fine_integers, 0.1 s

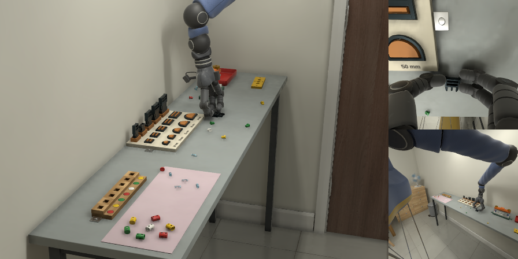R 543 -740 6, -15 15 -98, -74 -67 1, 25, tips 0 -26 158, 15 21 160, -15 22 160. Base. Camera 1591 1065 722, -44 -83 -35, -88 47 1
54321,-73987,552,-27885,12314,3060,2522,0,-2608,15782,1517,2080,15959,-1517,2248,15972,0,0,0

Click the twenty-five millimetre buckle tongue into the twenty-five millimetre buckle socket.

54366,-73994,715,-27885,12315,3056,933,0,-2378,15687,1517,2003,15902,-1517,1995,15864,-1,0,4
